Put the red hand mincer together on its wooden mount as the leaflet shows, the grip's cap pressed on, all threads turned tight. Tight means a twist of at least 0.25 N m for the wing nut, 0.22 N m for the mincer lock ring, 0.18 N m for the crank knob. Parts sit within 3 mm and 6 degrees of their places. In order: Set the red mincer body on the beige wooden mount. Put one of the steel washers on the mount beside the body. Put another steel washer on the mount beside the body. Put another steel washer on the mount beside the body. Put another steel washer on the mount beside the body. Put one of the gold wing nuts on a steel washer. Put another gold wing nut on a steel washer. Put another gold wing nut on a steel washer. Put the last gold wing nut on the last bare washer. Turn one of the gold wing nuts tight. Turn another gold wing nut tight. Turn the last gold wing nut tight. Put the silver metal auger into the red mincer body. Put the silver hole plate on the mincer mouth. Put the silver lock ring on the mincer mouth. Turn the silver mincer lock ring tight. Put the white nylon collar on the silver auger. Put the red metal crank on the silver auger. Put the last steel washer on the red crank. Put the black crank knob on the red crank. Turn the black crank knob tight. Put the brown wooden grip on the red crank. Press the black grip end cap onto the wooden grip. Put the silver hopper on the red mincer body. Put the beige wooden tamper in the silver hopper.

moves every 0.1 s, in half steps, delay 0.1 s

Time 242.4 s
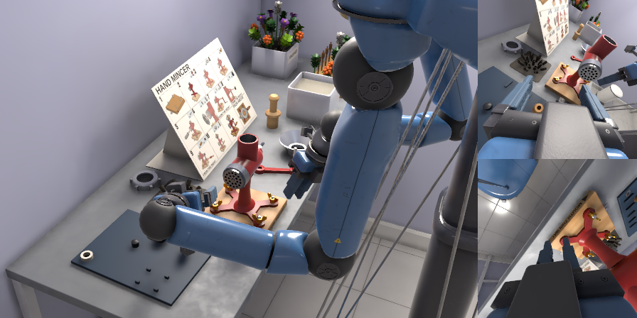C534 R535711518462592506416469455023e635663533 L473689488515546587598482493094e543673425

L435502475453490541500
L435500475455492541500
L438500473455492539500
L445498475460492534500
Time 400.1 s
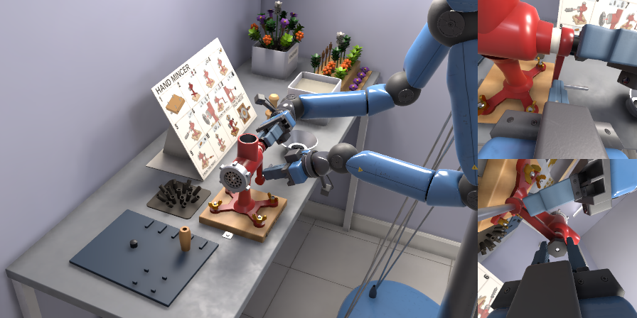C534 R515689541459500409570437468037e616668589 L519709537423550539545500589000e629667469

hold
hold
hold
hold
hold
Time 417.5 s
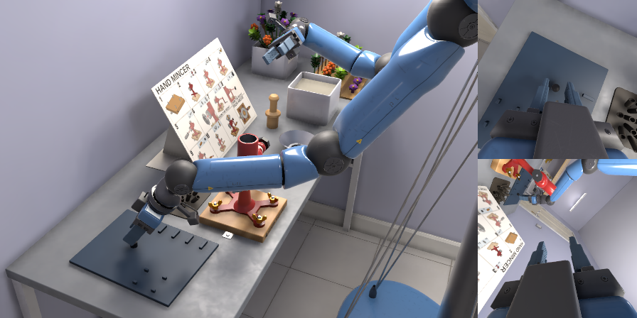C534 R524651603459501409570436468047e612663611 L437720484444582511519500598034e548656484

L500518500
L500508500
hold
L502500500
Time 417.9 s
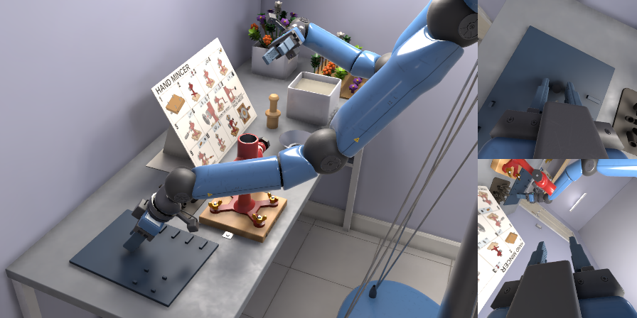C534 R524651603459501409570436468047e612663611 L437723484444582511519500598034e548655484

L502500500500500500466
L500500500
hold
hold
hold
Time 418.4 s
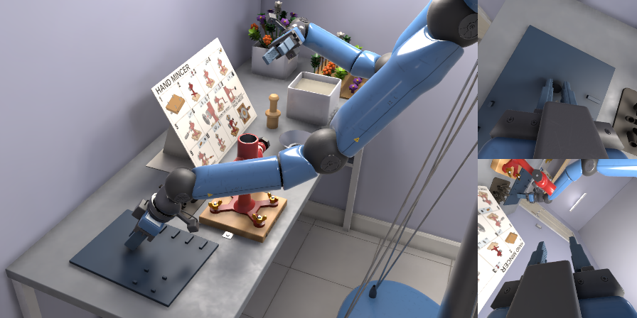C534 R524651603459501409570436468047e612663611 L437724484444582511519500598017e548655484

hold
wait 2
L500484500
L502466502
L505450517492506497500
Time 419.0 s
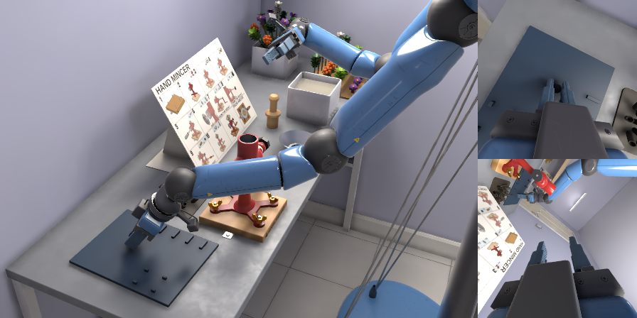C534 R524651603459501409570436468047e612663611 L437721484443582511519500598017e549656484

L508442538483514495500
L515454569469522491500
L525474595456530487500
L531476605448534485500
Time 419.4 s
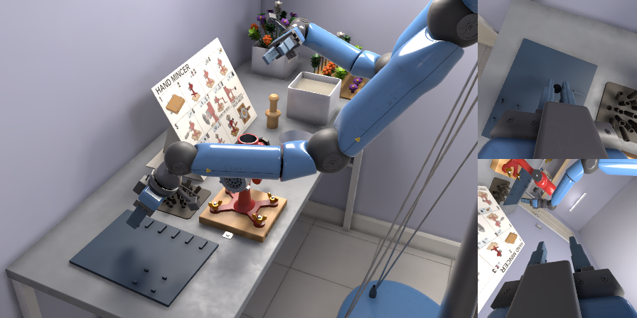C534 R524651602459501409570436468047e612663611 L440711496449586503532516593017e550657492

L538474602445532487500
L547474597445528489500
L558476593447526491500
L567482586449526491500
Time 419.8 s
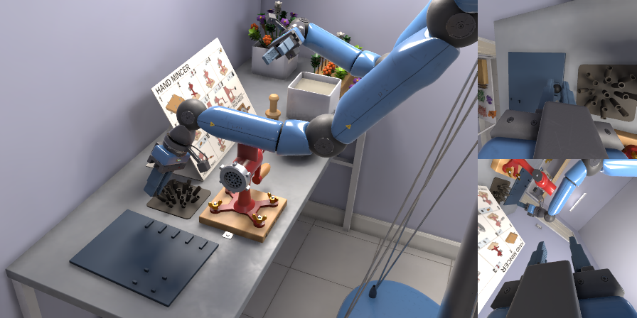C534 R524651603459501409570436468047e612663611 L449706518455586477555547569017e552656507

L575490584449526491500
L580496580451524492500
L585502575455522492500
L590508570457522491500
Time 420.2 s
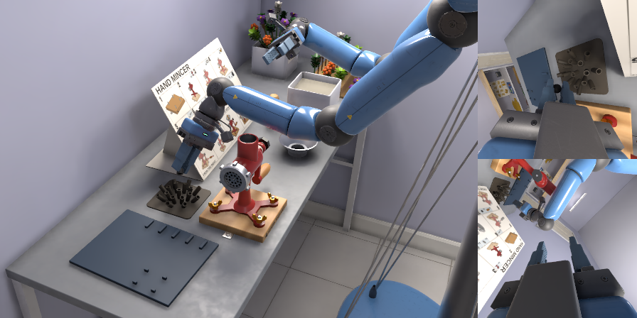C534 R524651603459501409570436468047e612663611 L466704536453576455568564536017e561658519

L595510564461522491500
L595514561464522494500
L596518557469520493500
L599522553471520491500
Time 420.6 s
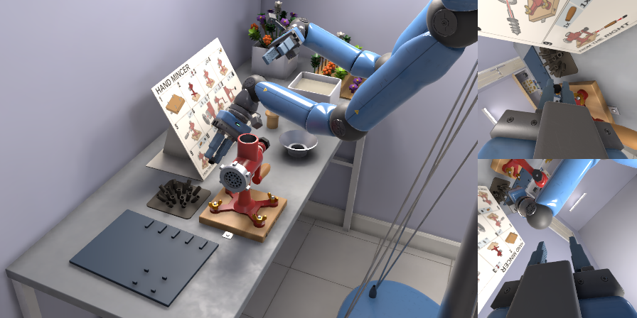C534 R524651603459501409570436468047e612663611 L485706549449564443575566507017e569659524

L601524551473520489500
L602526547475518490500
L598526543477516492500
L585522535481514493500
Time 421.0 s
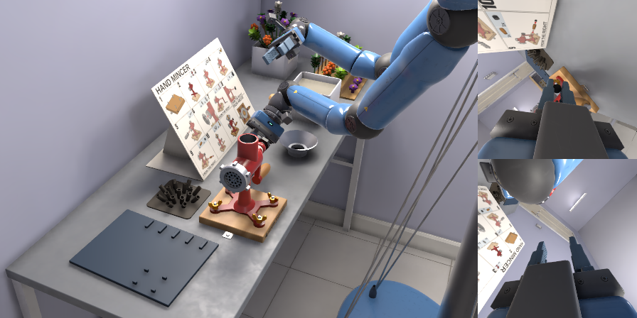C534 R524651603459501409570436468047e612663611 L507711561444555439578560482017e579660529

L569516526485512493500
L546512504489508494500
L527510486490506496500
L509506481
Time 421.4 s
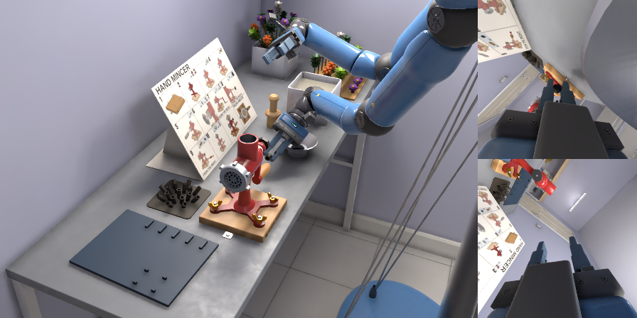C534 R524651603459500409570436468047e612663611 L523715565440550437578552467017e586661531

L498500486
L495498491
hold
hold
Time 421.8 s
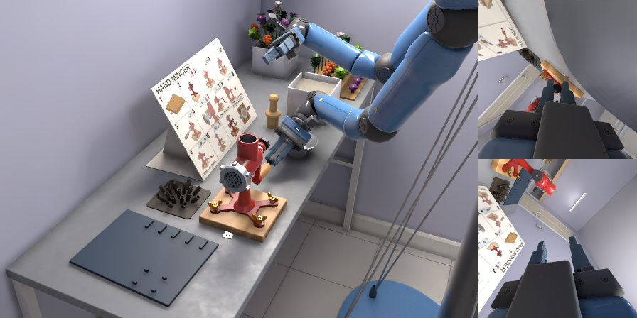C534 R524651603459501409570436468047e612663611 L523715563440549437578552465017e586662529

L500500500
hold
hold
L501496494498502500500
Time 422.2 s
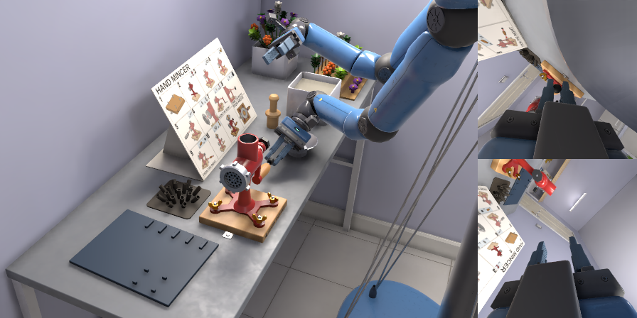C534 R524651603459501409570436468047e612663611 L523715563440549437578552465017e586662529

L500494488
L498496486
L496498487
L495502491
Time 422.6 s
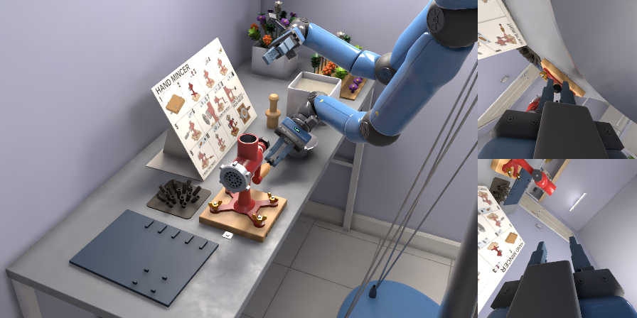C534 R524651603459501409570436468047e612663611 L523715560439549437578551464017e587664526

L495504495
L495502495
L497498493
L496498489
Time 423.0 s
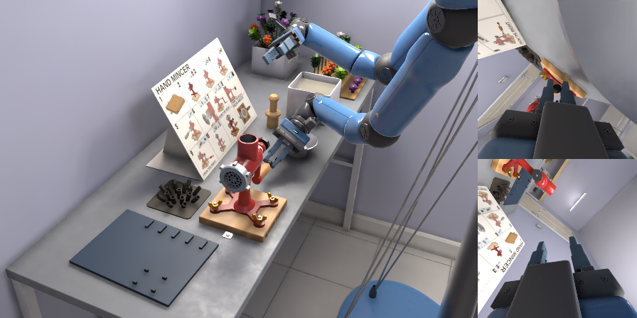C534 R524651603459501409570436468047e612663611 L522715559439549437578551464017e587664525

L496500485
L498500489
hold
hold
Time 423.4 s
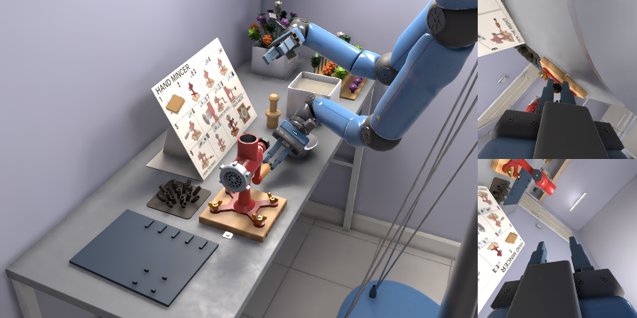C534 R524651603459501409570436468047e612663611 L521715557439549437578551464017e587665523

hold
hold
L497500493
L494500489
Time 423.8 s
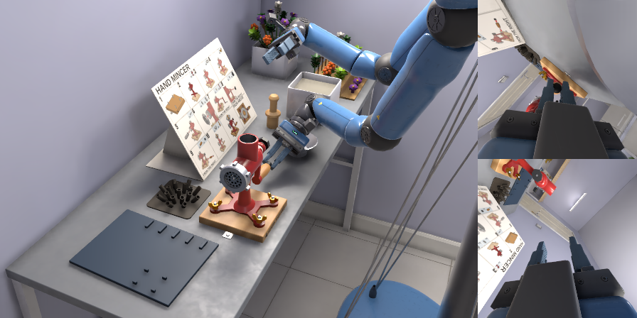C534 R524651603459500409570436468047e612663611 L521715557439549437578551464017e587665523

L493498483
L491498478498500500500
L490498474
L489498472
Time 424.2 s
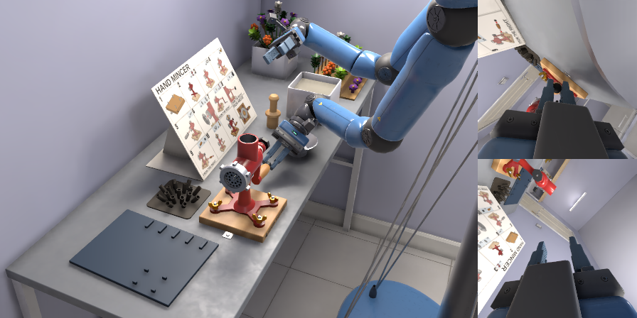C534 R524651604459500409570436468047e612663611 L521715557439550439578551463017e588666521

hold
L490498476
hold
hold
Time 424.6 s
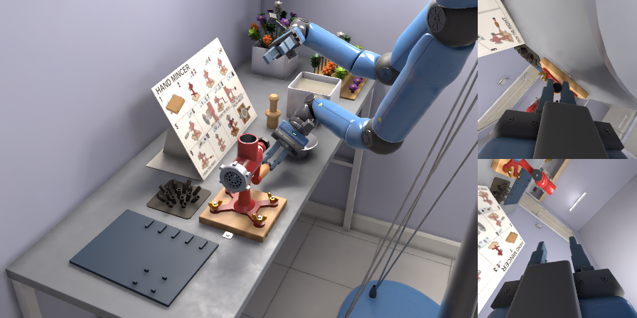C534 R524651604459500409570436469047e612663611 L520715556439550439578551464017e588666520

hold
hold
L493500483
L496500487
L499500492
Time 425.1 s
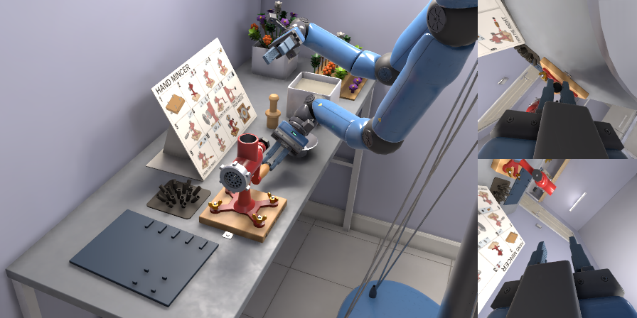C534 R524651603459500409570436469047e612663611 L520715556439549438578551463017e587666521

L500500498
L502500500
L502500502
L502500502
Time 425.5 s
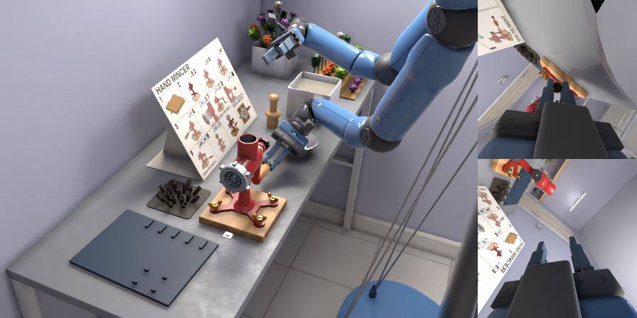C534 R524651602459501409570436468047e612663610 L521715556439548437578551464017e587665522

hold
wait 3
L502502502500500500515
hold
hold
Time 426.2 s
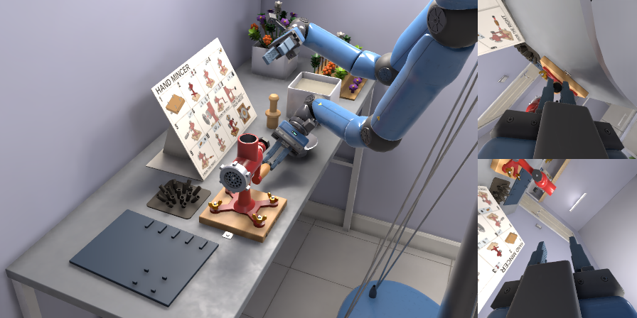C534 R524651603459501409570436468047e612663611 L521715556439548437578551464017e587665523

L501502504
hold
hold
hold
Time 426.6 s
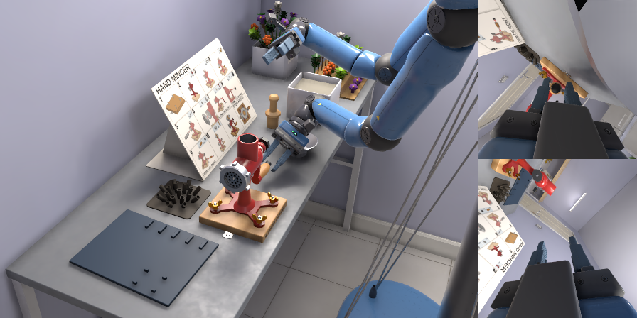C534 R524651603459501409570436468047e612663611 L521715557439548437578551464032e587665523

hold
hold
R505508497506502501481 L509492508
R512520492516502503500 L521484518502500500500
R524534488532500505500 L544478517508500501500
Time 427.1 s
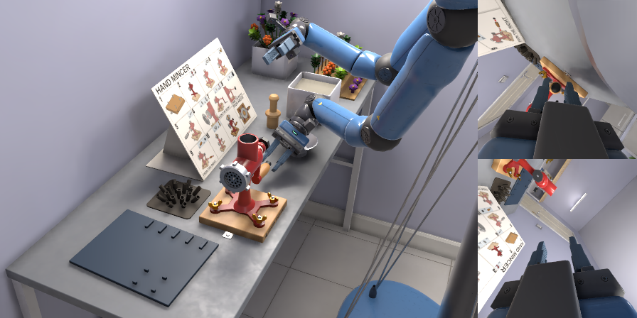C534 R525653602458504409570438466047e614664610 L522714558439549437578551464032e588665523

R534548481546500506500 L564474505513498504500
R540560476554500507500 L576480468523494508500
R542566477560500508500 L578488432531492509500
R544566477561500508500 L568490410535492508500
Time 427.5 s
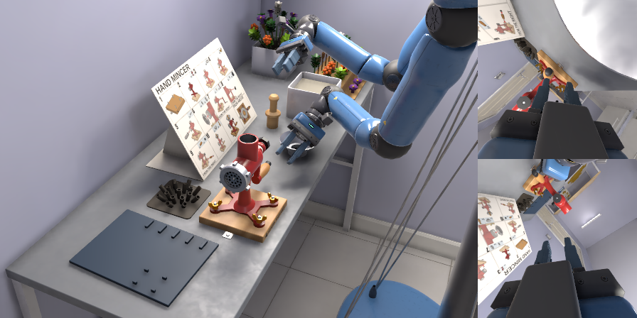C534 R532664598457533416573457446028e622668603 L537710555438554443577559474032e596671509

R542566479560502508500 L553486401539490507500
R542566481560502508500 L539482397542490505500
R541566483560500508500 L528480395544490505500
R541564485560500508500 L515478397548486506500
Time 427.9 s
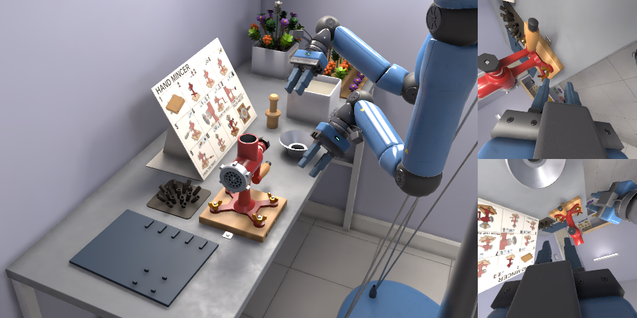C534 R540677594454561436574486434028e632672595 L547707536439566456575566495032e603673485

R543562487562502506500 L504478403554484505500
R543560487562502506500 L497486422556484505500
R543558487560502508500 L493494442554482507500
R542558489560502508500 L492500462548482506500
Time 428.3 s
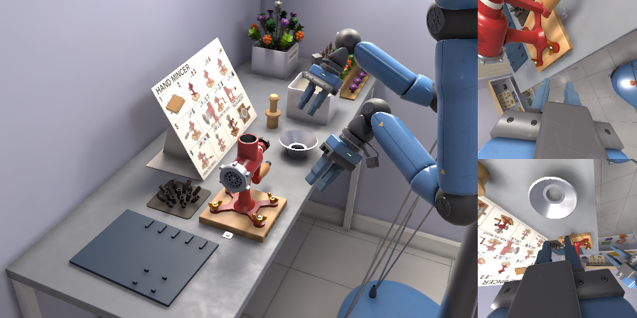C534 R551693590449582475573526437028e655673584 L548703514440578482570562534032e621664452

R542556491560502508500 L491504478537484506500
R540552492558500508500 L492506488524488504500
R536546492552500507500 L495504493514494502500
R528536492542500505500 L496502497508498501500
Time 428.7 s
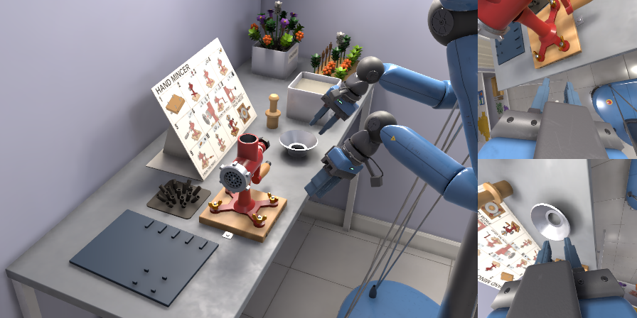C534 R559704588444583508570552452028e670670588 L547703510439579494564554555032e631660450

R519524493530500505500
R511514496518502503500
R504508499510502502500
R502502500504500501500
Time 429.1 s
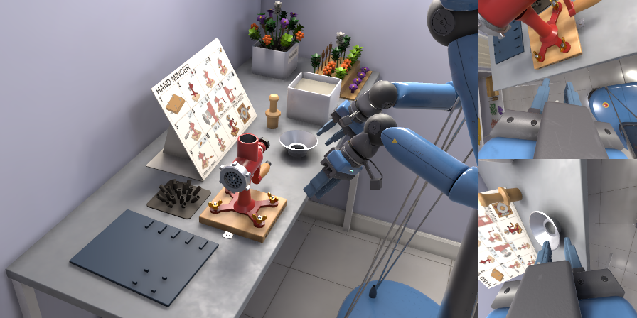C534 R564710586441576528568565466028e674669595 L546704509438579496563552558032e633659450

hold
hold
hold
hold
R493510503
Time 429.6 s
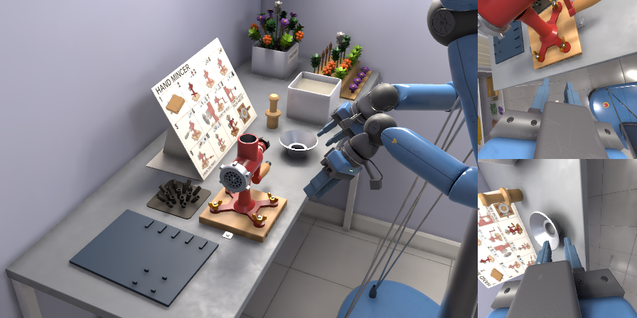C534 R564710586441575529568566467028e674669596 L546704509438579496563552558032e633659450

R487520508
R482526511 L500500500
R480530511
R482530509
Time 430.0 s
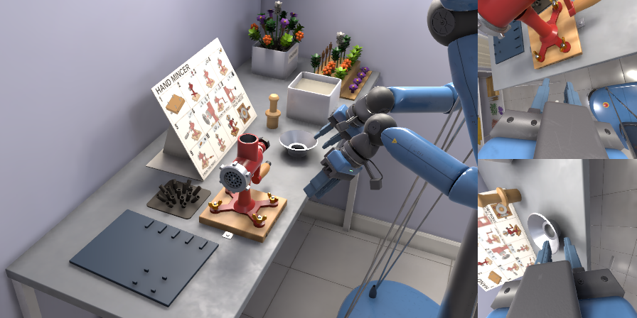C534 R561714588441575529568566467028e672669594 L546704509438579496563552558032e633659450

R482524509
R489514506
R495506503
R498502500
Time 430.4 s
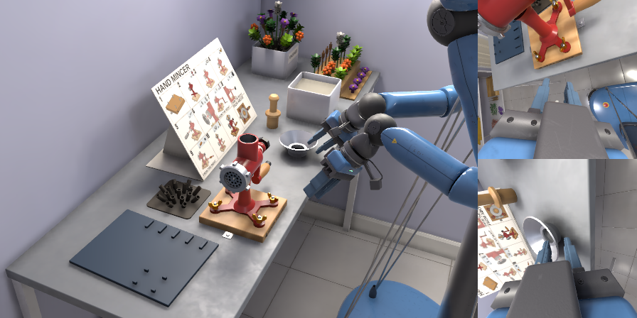C534 R558719590441575529568566467028e670670592 L546704509438579496563552558032e633659450

hold
R500500500
R500500500500500500472
hold
hold
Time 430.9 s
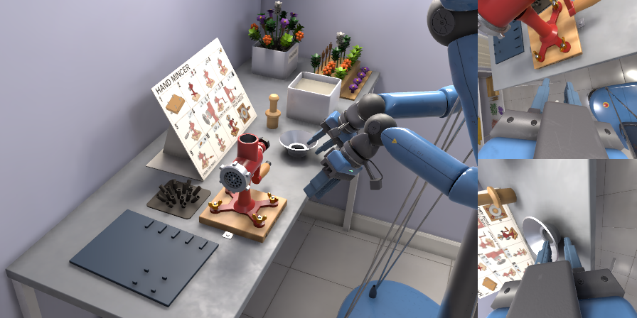C534 R557719590441575529568566467028e669670592 L546704509438579496563552558032e633659450

hold
hold
hold
hold
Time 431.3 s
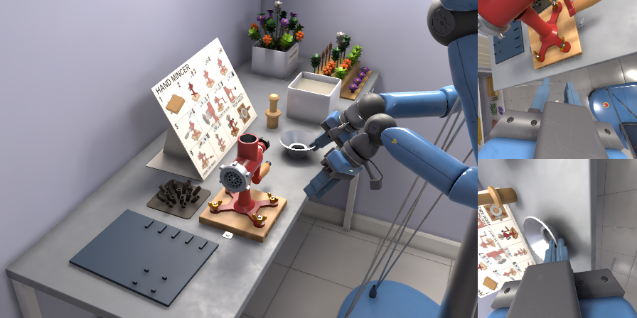C534 R557719590441575529568566467004e669670592 L546704509438579496563552558032e633659450

hold
R502488500
R500470500
R494442499
R490422496500498500500
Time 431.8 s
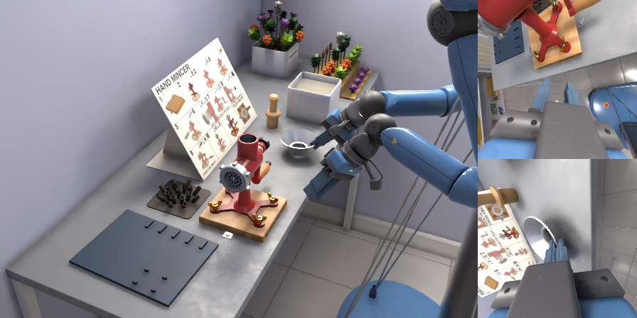C534 R557715590441576529568565467004e669670592 L546704509438579496563552558032e633659450

R474412486498496498500
R456408474497492495500
R442410460495484493500
R438414447493478493500
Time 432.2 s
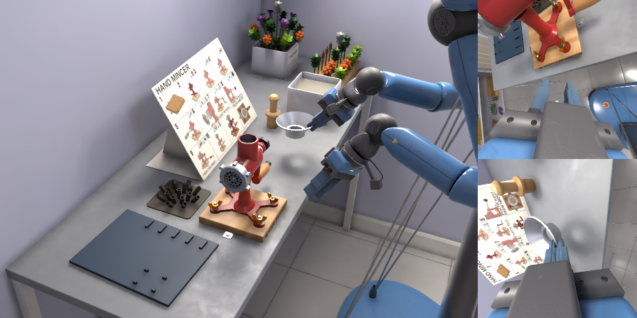C534 R550695586442578524572563469004e656673588 L546704509438579496563552558032e633659450

R437420439493472493500
R438422433493464495500
R441424429495458495500
R443424426496456497500
